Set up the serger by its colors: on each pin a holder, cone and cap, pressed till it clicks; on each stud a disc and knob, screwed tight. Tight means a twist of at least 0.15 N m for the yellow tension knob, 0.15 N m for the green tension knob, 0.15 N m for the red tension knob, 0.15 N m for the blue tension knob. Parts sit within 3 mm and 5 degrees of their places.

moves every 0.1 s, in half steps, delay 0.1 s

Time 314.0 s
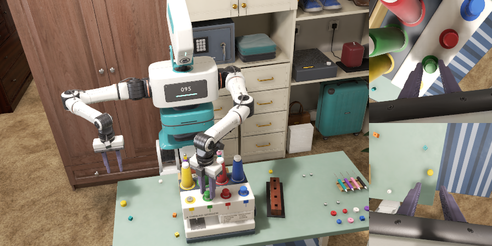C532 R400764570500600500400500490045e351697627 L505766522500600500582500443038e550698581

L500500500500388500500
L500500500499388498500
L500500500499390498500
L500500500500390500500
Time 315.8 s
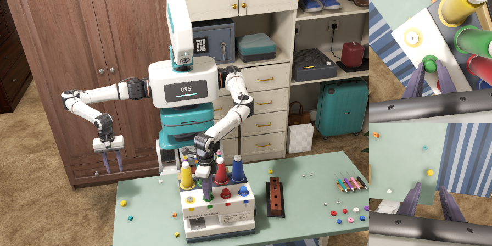C532 R400764570500600500400500490045e351697627 L505766522500600500538500592028e550698581

L500500500500610500500
L501500502500610500500
L501500502500610500500
L501500502500610500500
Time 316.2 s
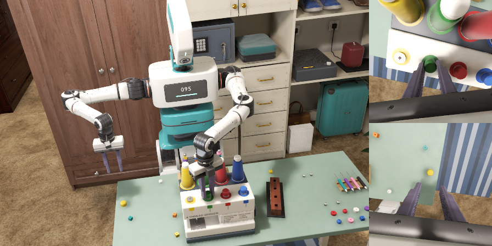C532 R400764570500600500400500490045e351697627 L505766522500600500596500528028e550698581

L501500502500612500500
L501500502500612500500
L501500502500610500500
L501500502500610500500
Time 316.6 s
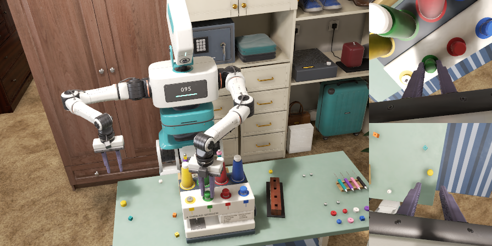C532 R400764570500600500400500490045e351697627 L505766522500600500590500456028e551698581

L501500502500610500500
L501500502500612500500
L503500501500612500500
L503500501500610500500
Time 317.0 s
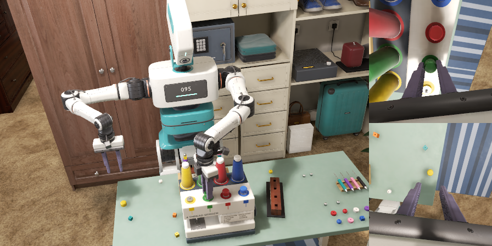C532 R400764570500600500400500490045e351697627 L504766522500600500518500402028e551698581

L503498501500610500500
L502498499500610500500
L502498499500610500500
L502498499500612500500
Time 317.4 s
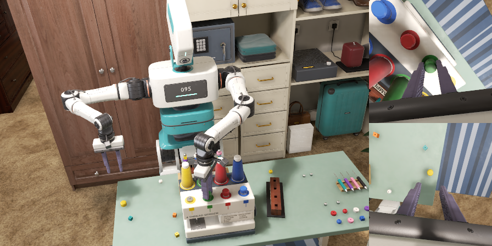C532 R400764570500600500400500490045e351697627 L504766522500600500448500415028e551698581

L502498499500612500500
L502498499500608500500
L502498499500594500500
L500498500500570500510
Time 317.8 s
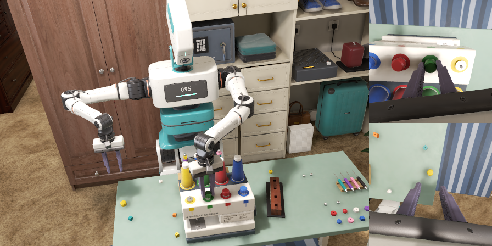C532 R400764570500600500400500490045e351697627 L505766522500600500401500490028e551699581

L500498500498512501500
L500498500498454501500
L500498500500416500500
L500500500500398500500
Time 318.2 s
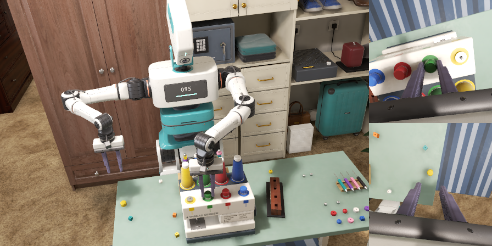C532 R401764570500600500400500490045e351697627 L505765522499600500401499485038e551698581

L500502500500392500500
L500502500500390500500
L500500500500388500500
L500500500500388500500
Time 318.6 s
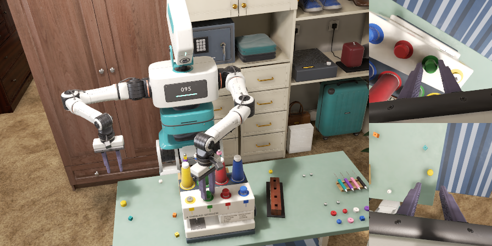C532 R400764570500600500400500490045e351697627 L505766522500600500435500424038e551698581

L500500500500390500500
L500500500500390500500
L500500500498390501500
L500500500498390501500
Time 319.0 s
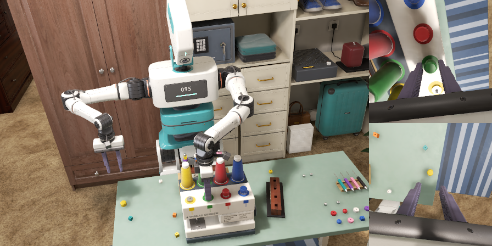C532 R400764570500600500400500490045e351697627 L505766522501600500523500403038e551698581

L500500500500388500500
L500500500500388500500
L500500500500390500500
L500500500500390500500
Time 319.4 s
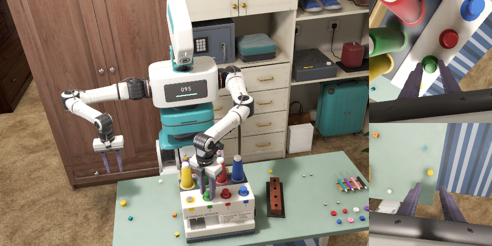C532 R400764570500600500400500490045e351697627 L505766522501600500582499443038e550698581

L498500501500390500500
L498500501498390501500
L500500500498390501500
L502498499500388500500
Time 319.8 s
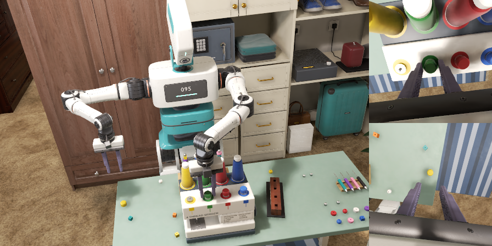C532 R400764570500600500400500490045e351697627 L505766522500600500595500532038e551698581

L500500500500388500500
L500500500500392500500
L500500500500406500500
L500500500500430500482
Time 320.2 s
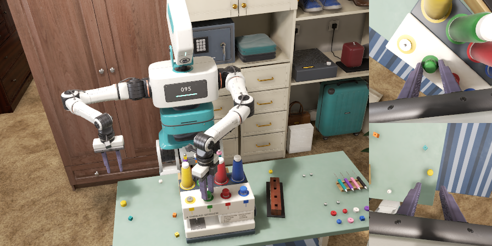C532 R400764570500600500400500490045e351697627 L505766522500600500550500587038e551698581

L500500500500486500500
L500500500500544500500
L500500500500584500500
L500500500500604500500
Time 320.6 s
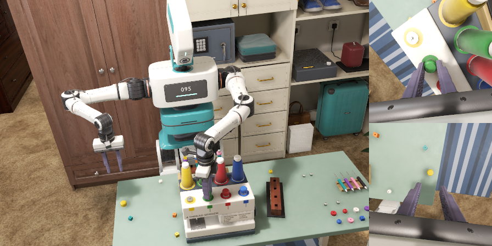C532 R400764570500600500400500490045e351697627 L505766522500600500545500589028e551698581

L500500500502610499500
L501500502502612499500
L501500502500612500490
L501500502500610500500
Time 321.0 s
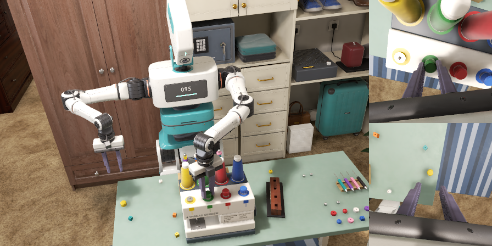C532 R400764570500600500400500490045e351697627 L505766522500600500593500537028e550698581

L501500502500610500500
L501500502500610500500
L501500502500612500500
L501500502500612500500
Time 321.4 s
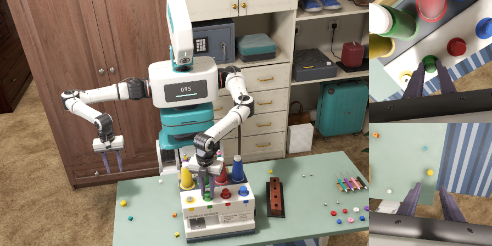C532 R400764570500600500400500490045e351697627 L505766522500600500585500447028e551698581

L501500502500610500500
L501500502500610500500
L501500502500612500500
L503500501499612498500
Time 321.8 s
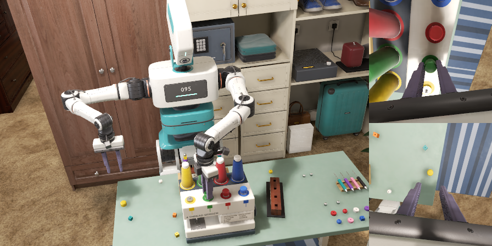C532 R400764570500600500400500490045e351697627 L504766522500600500528500404028e551698581

L503500501499610498500
L502500499499610498500
L502500499500610500500
L502500499500610500500
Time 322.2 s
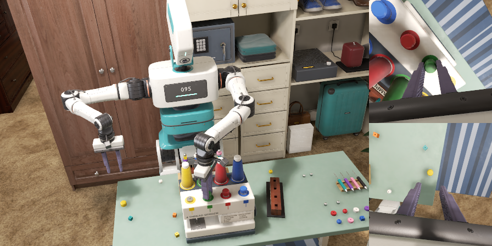C532 R400764570500600500400500490045e351697627 L505766522500600500448500415028e551699581

L502500499499612498500
L500500500499608498500
L500500500500594500500
L500500500500576500500
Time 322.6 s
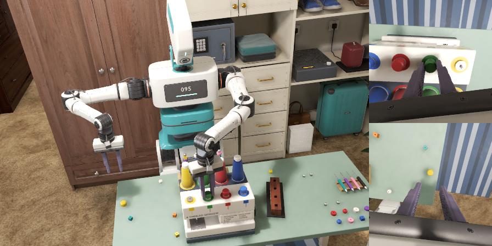C532 R400764570500600500400500490045e351697627 L505766522500600500401499489028e551699581

L500500500500544500500
hold
hold
L500500500500500500500
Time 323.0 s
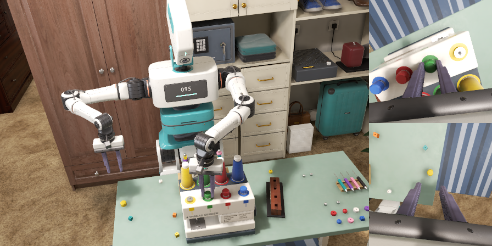C532 R400764570500600500400500490045e351697627 L505766522499600500401499516028e551699581

L500500500500496500510
L500500500500470500500
L500500500500440500500
L500500500500414500500
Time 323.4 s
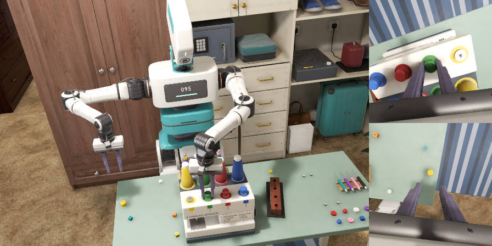C532 R400764570500600500400500490045e351697627 L505766522500600500400500494038e551699581

L500500500500398500500
L500498500500390500500
L500498500500388500500
L500500500500390500500
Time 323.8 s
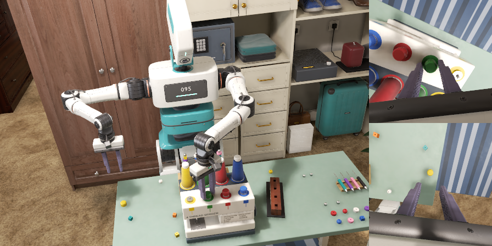C532 R400764570500600500400500490045e351697627 L505766522500600500435500424038e551698581

L500500500500390500500
L500500500500390500500
L500500500500390500500
L500500500500388500500
